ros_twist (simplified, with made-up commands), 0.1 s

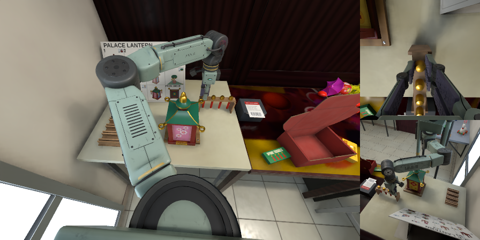R 762 -87 106, 0 0 -100, 100 1 0, 20. Base. Camera 232 5 547, 63 4 -78, 7 -100 0

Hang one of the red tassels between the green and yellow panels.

twist: {linear: {x: 0.000, y: -0.001, z: 0.078}, angular: {x: 0.00, y: 0.00, z: 0.00}}
gripper: {position: 0.010}
cmd_vel: {linear: {x: 0.000, y: 0.000}, angular: {z: 0.00}}
